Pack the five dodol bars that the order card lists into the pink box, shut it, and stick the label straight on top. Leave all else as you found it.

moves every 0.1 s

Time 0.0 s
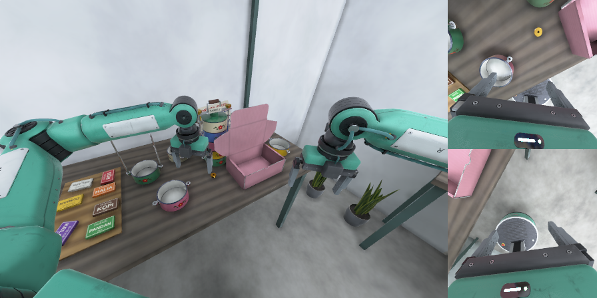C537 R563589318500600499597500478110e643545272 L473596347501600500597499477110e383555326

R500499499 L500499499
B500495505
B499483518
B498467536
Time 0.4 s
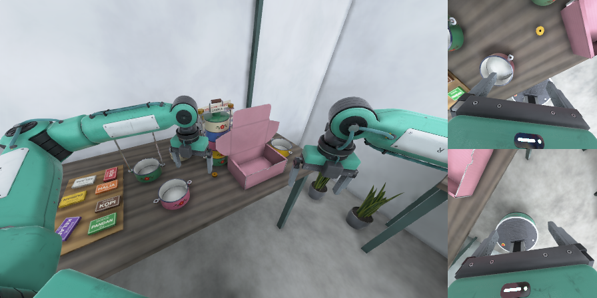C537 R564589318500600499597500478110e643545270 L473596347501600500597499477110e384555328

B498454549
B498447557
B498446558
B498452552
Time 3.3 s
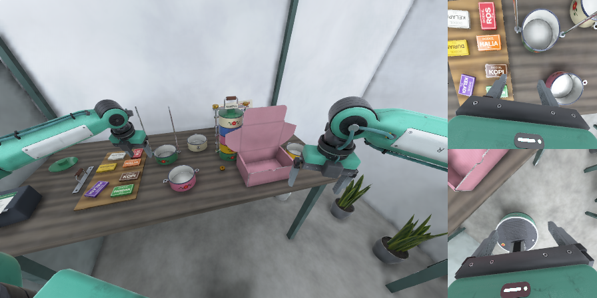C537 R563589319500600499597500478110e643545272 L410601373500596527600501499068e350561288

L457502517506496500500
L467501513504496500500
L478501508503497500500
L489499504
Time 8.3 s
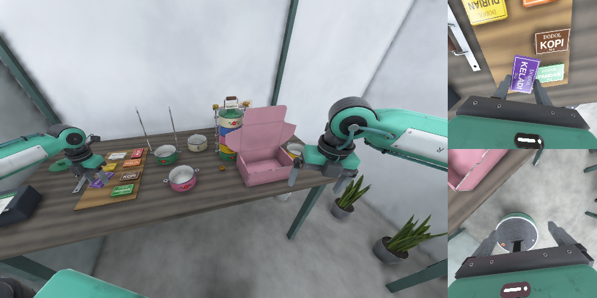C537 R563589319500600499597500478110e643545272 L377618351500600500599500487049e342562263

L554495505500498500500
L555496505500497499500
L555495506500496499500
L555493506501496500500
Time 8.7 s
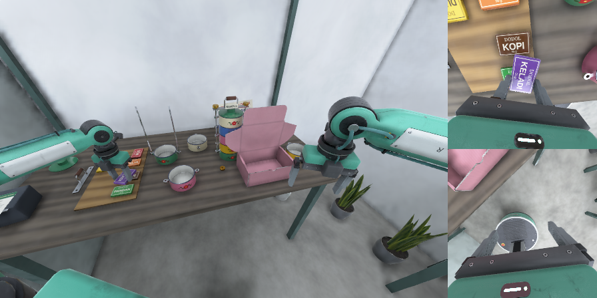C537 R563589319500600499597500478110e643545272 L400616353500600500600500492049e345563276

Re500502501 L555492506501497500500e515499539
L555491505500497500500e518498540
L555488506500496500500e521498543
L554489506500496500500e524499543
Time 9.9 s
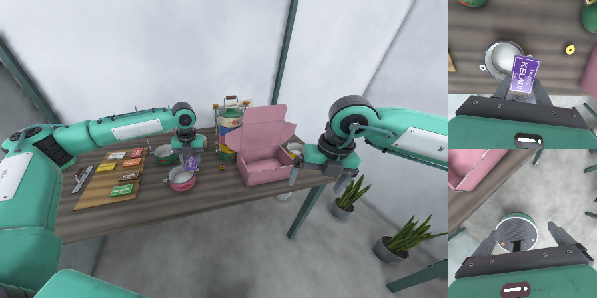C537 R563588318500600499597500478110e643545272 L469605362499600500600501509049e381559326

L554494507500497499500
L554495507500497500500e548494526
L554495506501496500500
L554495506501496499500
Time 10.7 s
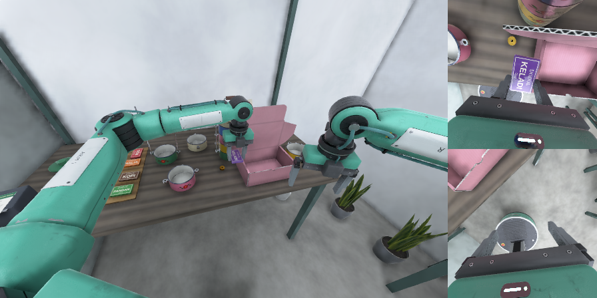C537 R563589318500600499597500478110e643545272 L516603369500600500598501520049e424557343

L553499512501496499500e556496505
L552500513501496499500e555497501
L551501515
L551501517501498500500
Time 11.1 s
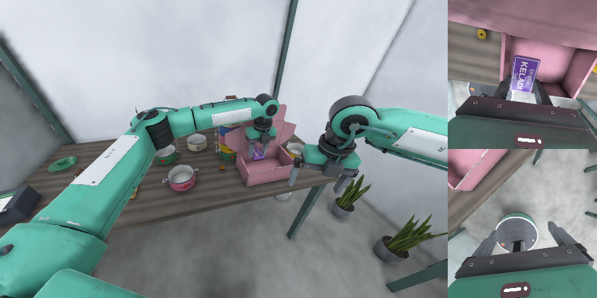C537 R563588318500600499597500478110e643545272 L538603375500600500597500524049e448555344

L549503519
L546504519
L536503516
L524502511501500499500
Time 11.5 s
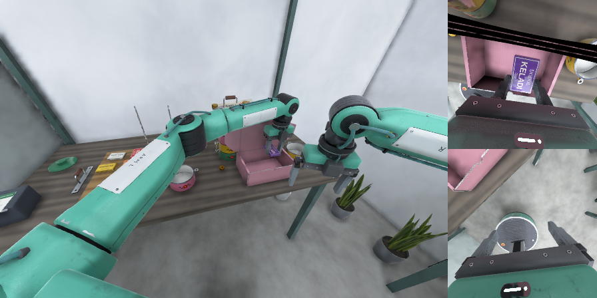C537 R563588318500600499597500478110e642545272 L556605383499600500597501525049e473556339

L510500507
L501499503
hold
L498499499
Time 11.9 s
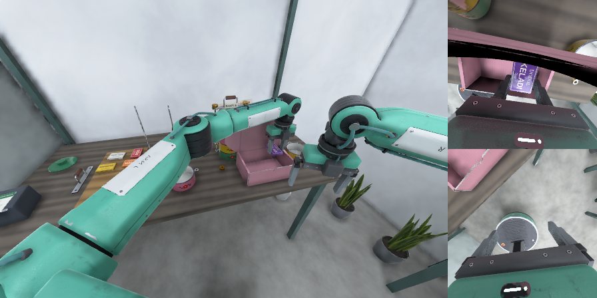C537 R563588318500600499597500478110e642545272 L558605384500600500597500525049e478556337

hold
hold
L497499499
L496499499
hold
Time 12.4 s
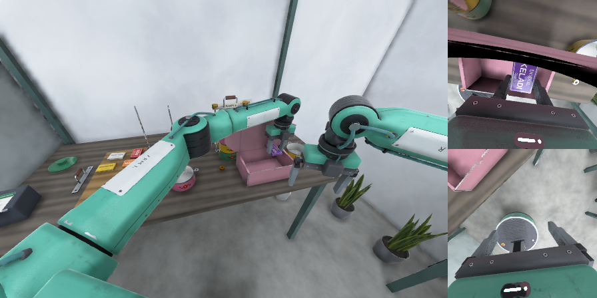C537 R563588318500600499597500478110e642545272 L558605384500600500597500525049e477556337

hold
hold
L500509497
L501521496e502509499
L501535496
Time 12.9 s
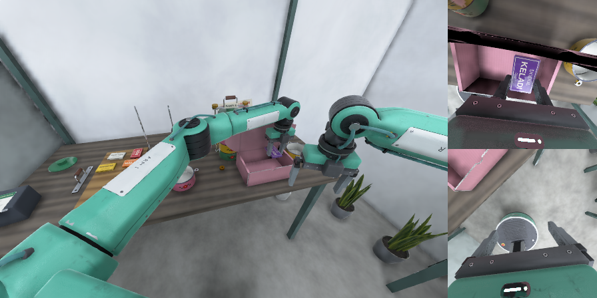C537 R563588318500600499597500478110e642545272 L558610383500600500597500525049e477558337

L500542497
L499544498
L499538499
L499527499
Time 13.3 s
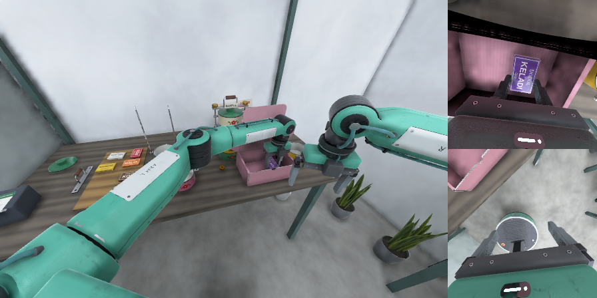C537 R563588318500600499597500478110e642545272 L559628383500600500597500525049e477568337

L499517499500500500513
L498507499
L498502499
hold
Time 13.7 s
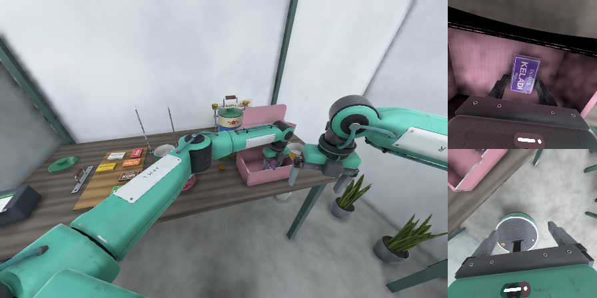C537 R563588318500600499597500478110e642545272 L559632383500600500597500525062e477571337

hold
hold
L499488499
L499476499e502486500
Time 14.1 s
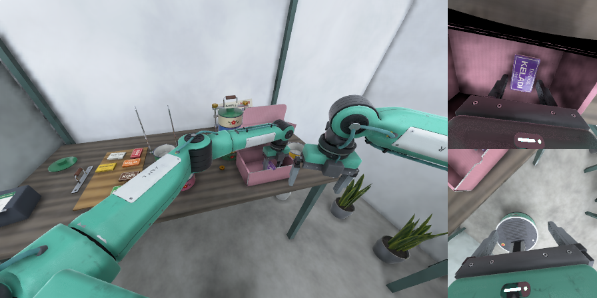C537 R563588318500600499597500478110e642545272 L559630383500600500597500525062e477570337

L499461499e501479500
L497452499500500500505e500475501
L489450495e489476505
L478456491e475478509
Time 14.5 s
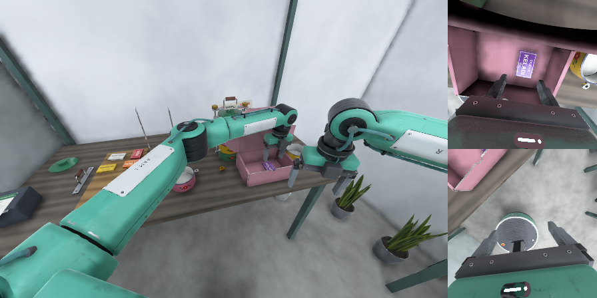C537 R563590318499600499597500478110e642546272 L556612382500600500597500525067e474562338

L463469487
L452485483500499500500
L447493482500496500500
L446499482499493500500
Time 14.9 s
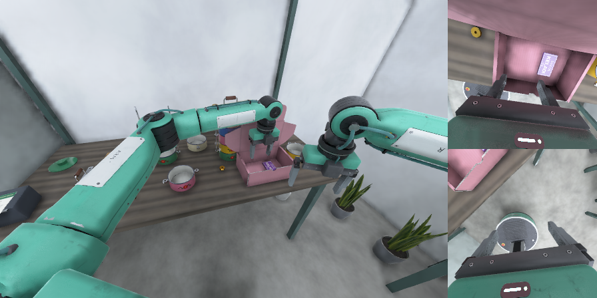C537 R563589318500600499597500478110e643545272 L537605375500600501596500529067e452556344

L446501483499489500500e443502503
L445501485499485500500e445502500
L444500487499484500500e445501496
L443500489499483500500
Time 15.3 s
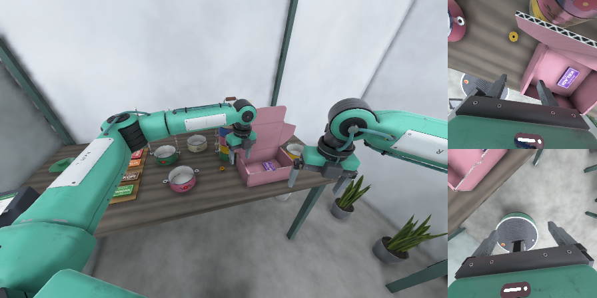C537 R563589318500600499597500478110e643545272 L514605369500600501588499548067e427557344

L443500491499483500500
L444499493500483500500
L444500495500483501500
L445500496499484501500e453500482
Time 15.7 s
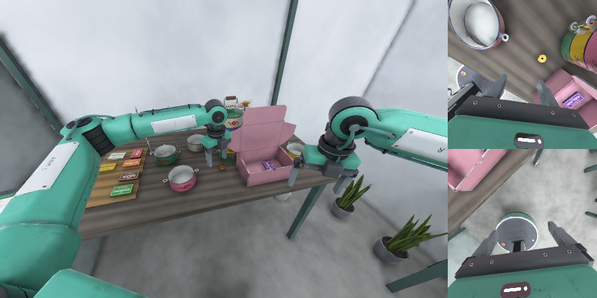C537 R563589318500600499597500478110e643546272 L490605367500600501573499569067e404558338

L445500497499484500500
L444501498500483500500
L444502499500483500500
L444502500500484501500
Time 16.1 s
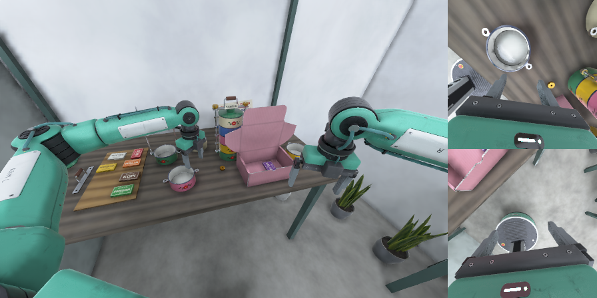C537 R563589318500600499597500478110e643546272 L466606367501600501554499584067e384559328

L445503500499484501500e464502473
L445505500499483500500e464501470
L446505501500484500500
L446504501500484501500
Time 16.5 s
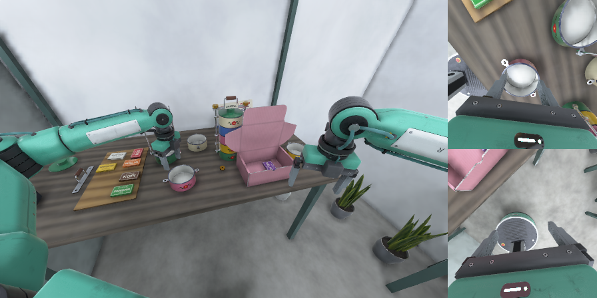C537 R563589318500600499597500478110e643546272 L443608367500600500532500595067e369560315

L446504501500484501500
L445504501500483500500
L445502502500483500500
L445500502500484500500
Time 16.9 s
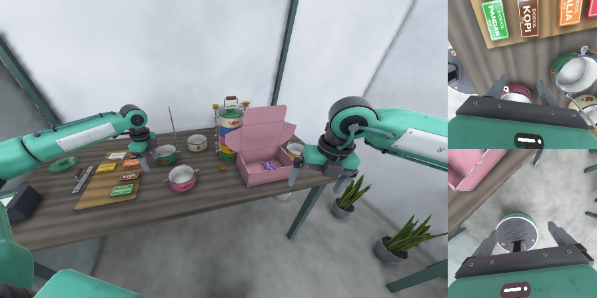C537 R563589318500600499597500478110e643546272 L419610369501600500508500600067e358562301

L446499502500484501500e483499472
L446499501500484501500e486497475
L448504501500486501500
L452510501501489500500
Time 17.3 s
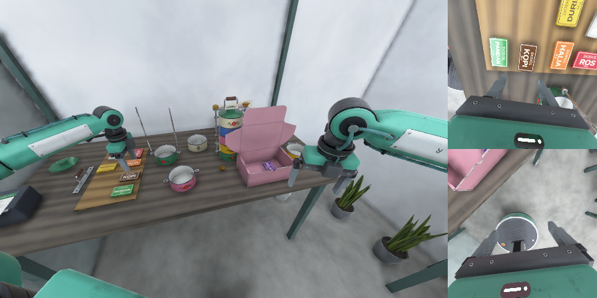C537 R563589319500600499597500478110e643546272 L396612369500600500486500599067e351562290

L467516501501493500500
L483517500
L495511500500500501500
L499503499
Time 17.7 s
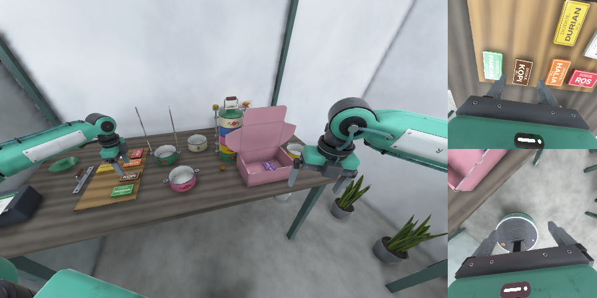C537 R563589319500600499597500478110e643546272 L389618370500600500482500598067e349563285

hold
hold
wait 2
L503498499
hold
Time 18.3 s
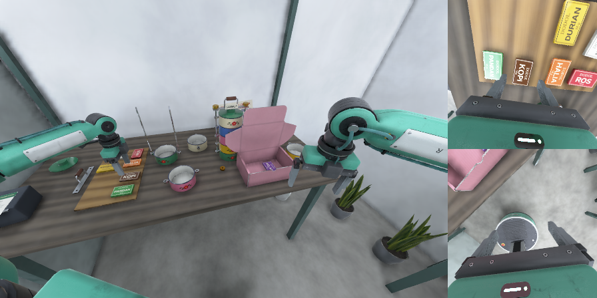C537 R563589319500600499597500478110e643546272 L389618370500600500482500598067e349563286

hold
hold
L504507499
L507516500
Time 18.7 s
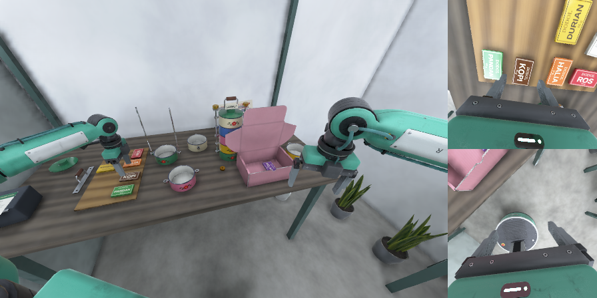C537 R563589319500600499597500478110e643546272 L390620370500600500482500598067e349563286

L508523500
L508525500
L506522499
L502516499
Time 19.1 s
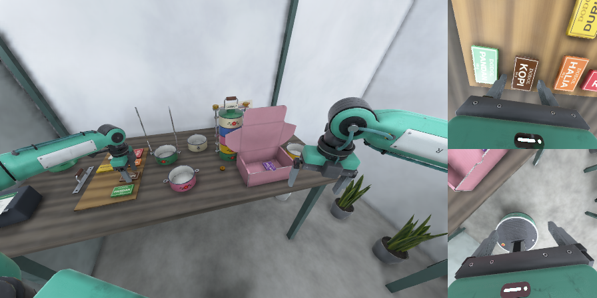C537 R563589318500600499597500478110e643546272 L393630370500600500482500598067e350565288

L500508499
hold
hold
L501498499500500500478
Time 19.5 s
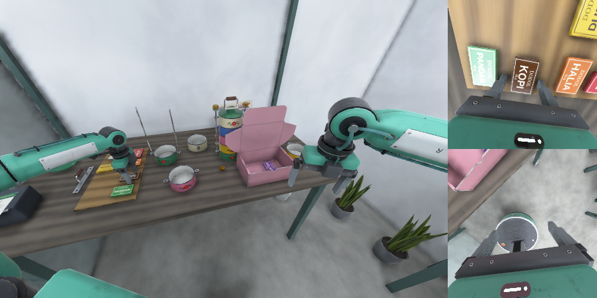C537 R563589318500600499597500478110e643546272 L393632370500600500482500598066e350565288

L501499499
hold
hold
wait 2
L500490499
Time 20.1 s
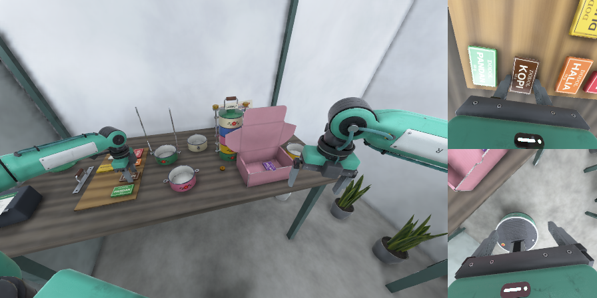C537 R563589319500600499597500478110e643546272 L393631370500600500482500598049e350565288

L503479499
L513467498
L525461497500501500500
L539467496500505500500e508493518
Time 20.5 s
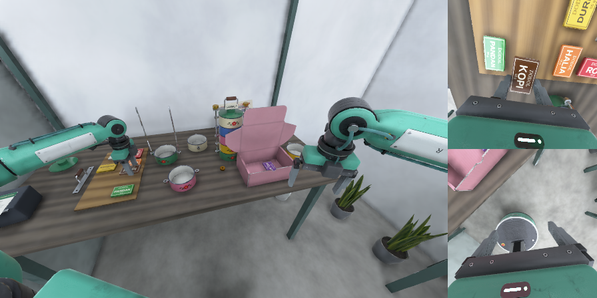C537 R563589319500600499597500478110e643546272 L400618370500600500483500599049e351564289

L549478496500510500500e512495523
L553486496500514500500e515497527
L553489496500517500500e518498529
L554490496500519500500e521497531
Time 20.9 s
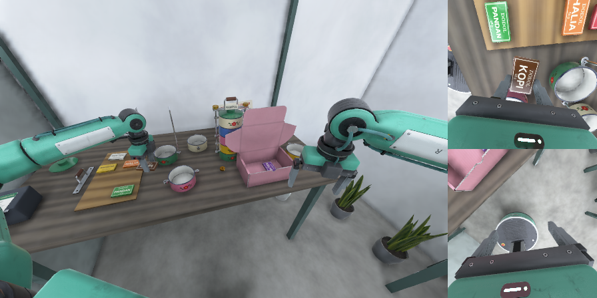C537 R563590318500600499597500478110e643546272 L422613368500600500505500600049e357563299

L555490496500519500500e524497532
L555490497500519500500e527496533
L554491497500519499500
L554491497500519499500
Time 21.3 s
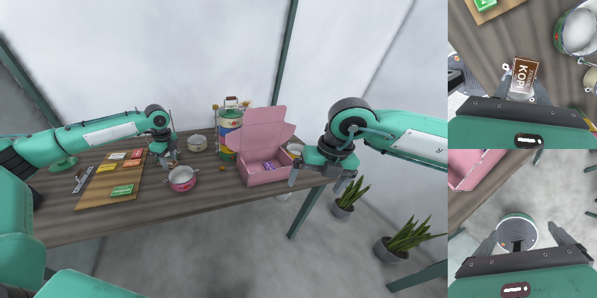C537 R563589318500600499597500478110e643546272 L445609367500600500533500594049e367560313

L554492496500518500500
L554493496500518500500
L554494496500519500500e537496529
L554495496500519500500e541494528
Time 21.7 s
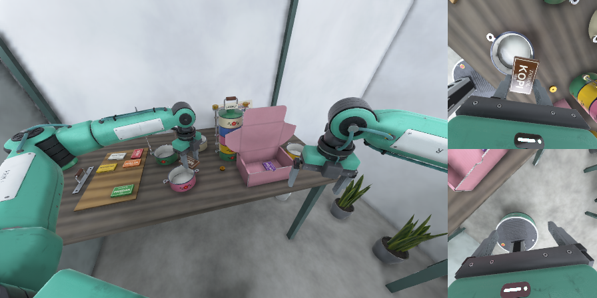C537 R563589318500600499597500478110e643546272 L468607366500600500558500582049e382559326

L554495496500518500500e542495526
L554495497500519499500
L554495499500519499500
L553496501501518500500
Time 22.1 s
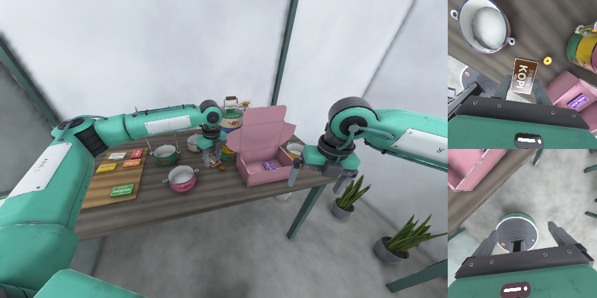C537 R563589318500600499597500478110e643546272 L491605365500600499578500563049e400558336

L554495503501518500500
L553496505500519499500e550495514
L553497507500519499500
L552498511501518500500
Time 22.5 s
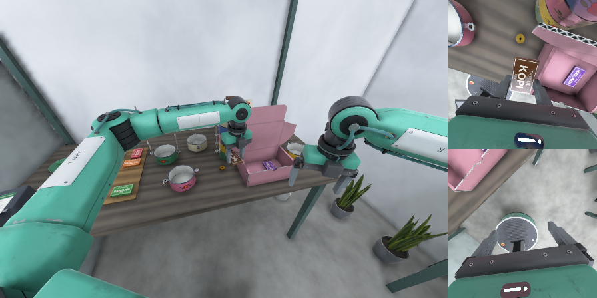C537 R563589318500600499597500478110e643545272 L514603368500600500592500539049e422556343

L552501513501516500500
L550505516501511499500
L546507518501506499500
L535506516
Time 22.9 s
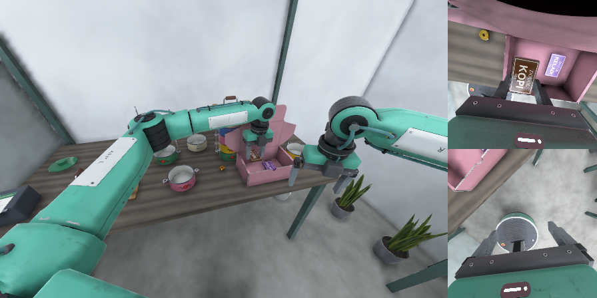C537 R563589318500600499597500478110e642545272 L535606375500600500597500525049e445557344

L523504512
L510502507
hold
L498499500500500500500
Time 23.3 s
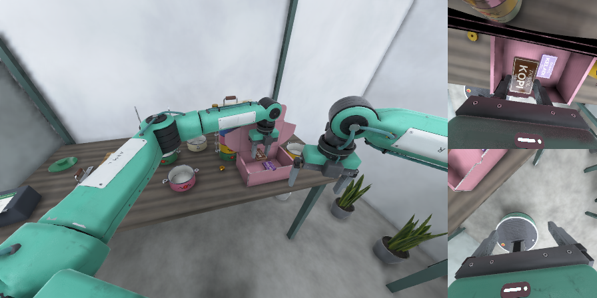C537 R563589318500600499597500478110e643545272 L540607378500600500597500525049e453558344

L498499499
L499501499
L499508500e502503500
L499518500e502507500
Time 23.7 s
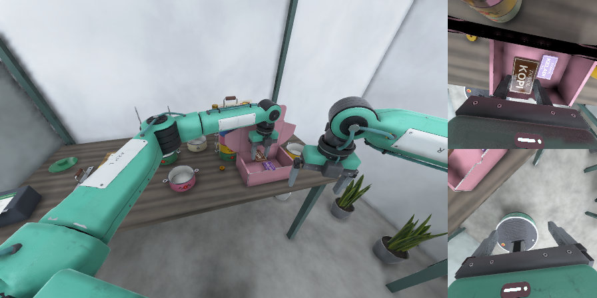C537 R563589318500600499597500478110e643546272 L540610378500600500597500525049e453559344

L499531500e502515501
L499541500
L499540500
L499534499
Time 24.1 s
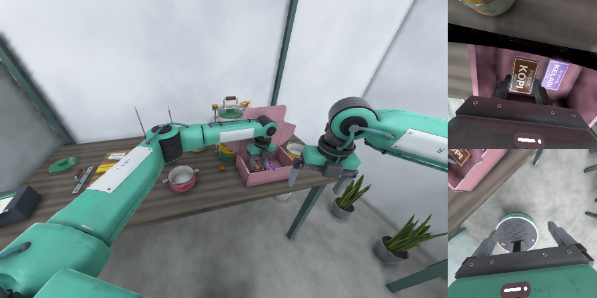C537 R563589318500600499597500478110e643546272 L540626378500600500597500525049e453566343

L499523499
L499515499500500500513
L499507499
L499502499
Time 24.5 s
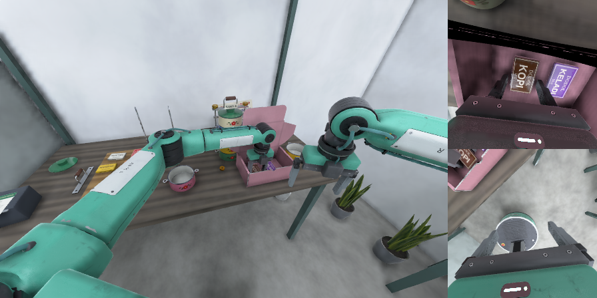C537 R563589318500600499597500478110e643546272 L540632378500600500597500525062e454571343

hold
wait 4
L497500499
hold
L498499500
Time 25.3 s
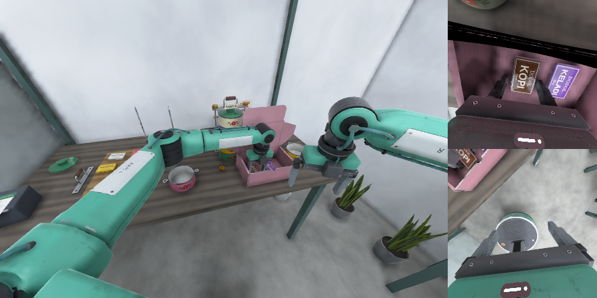C537 R563589318500600499597500478110e643546272 L539633378500600500597500525062e453571343

hold
hold
L499489499
L499476499e501486501
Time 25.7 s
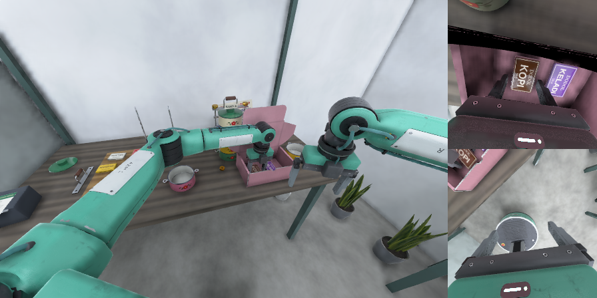C537 R563589318500600499597500478110e643546272 L539630378500600500597500525062e453570343

L499460499
L497450498500500500506
L489448494
L477455490e478478502
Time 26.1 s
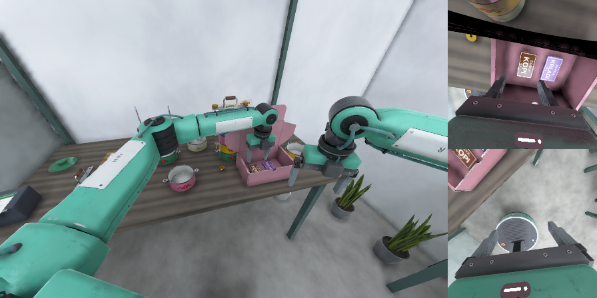C537 R563589318499600499597500478110e642545272 L536610377500600500597500525068e450560344

L462470486e461485502
L451486484500499500500e448495500
L445496485500497500500e446500498
L444499488499494500500e444501494
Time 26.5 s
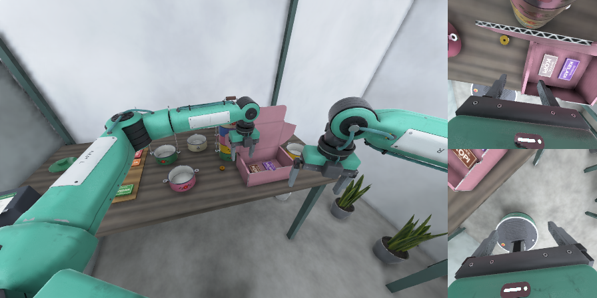C537 R563589318500600499597500478110e643546272 L516604371500600501596500528068e430556344

L443500492499490500500
L442500495499486500500
L442500498500484500500
L443500500500484500500
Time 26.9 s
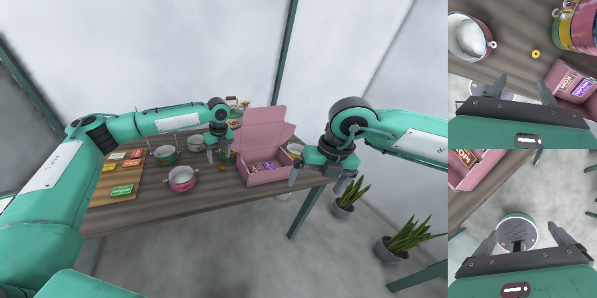C537 R563589318500600499597500478110e643546272 L492604370501600501588499547068e407557339

L443500502499484500500e454502481
L443500503499484501500e456501479
L444500504500484501500e460501478
L444501504500484501500e463502477
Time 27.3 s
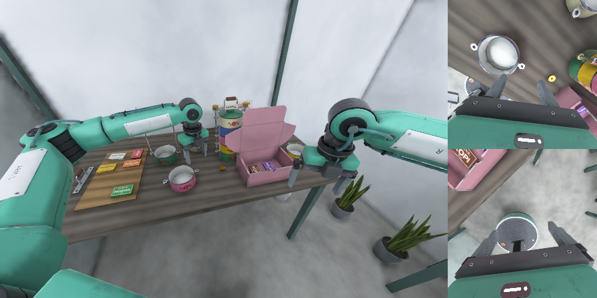C537 R563589318500600499597500478110e643546272 L468605371500600500575500566068e387558330

L444501505500484500500e464502475
L444502505500484500500
L444503504500484500500
L444504504500484501500
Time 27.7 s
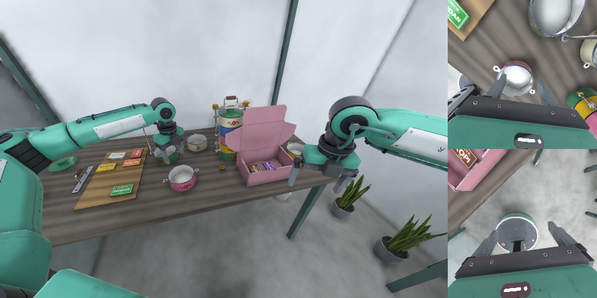C537 R563588318500600499597500478110e643545272 L444606374501600500557500582068e372559318

L444504505500485501500
L445504505500485500500e477502475
L445504505500484500500e479500475
L445504505500484500500e482501477
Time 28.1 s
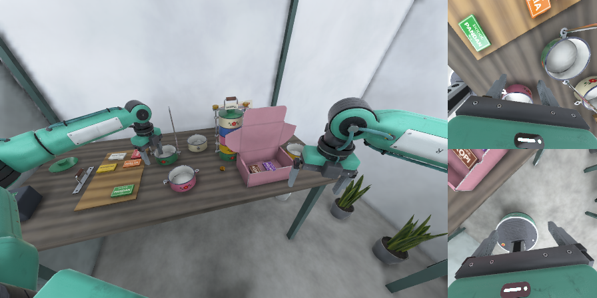C537 R563589318500600499597500478110e643546272 L420609376501600500536500593068e361561306

L444504505500484501500e484502478
L445503505500484501500
L445503505500484501500
L445502505501485500500
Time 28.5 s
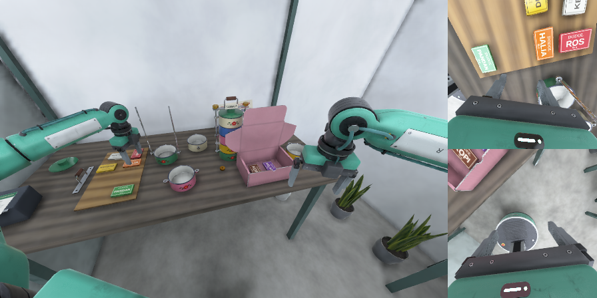C537 R563589318500600499597500478110e643546272 L396611379500600499513500599068e355562297

L445500506501484500500
L445498506500484501500
L445498506500484501500
L446499506500485501500
